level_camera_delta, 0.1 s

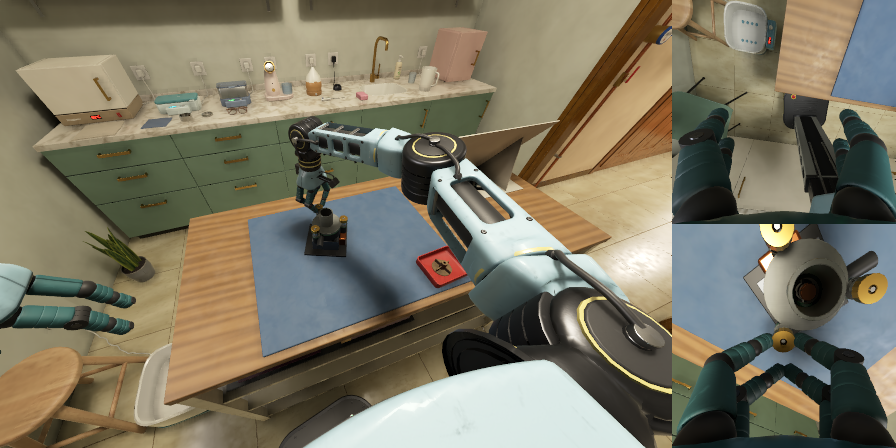R -67 463 522, 1 100 0, -58 0 -81, 18, tips 18 -17 130, 19 16 131, -19 6 127, -19 -6 127. L -329 284 81, 0 100 0, 88 0 47, 112, tips 19 66 131, 19 -66 131, -19 -66 131, -19 66 131. Base. Head -28 47. Camera 579, 0 73 69, 100 0 0

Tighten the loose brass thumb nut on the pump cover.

R508500506501562500485t500513495i500481492m500492497r500507496 L500500500 B500500500 E501500
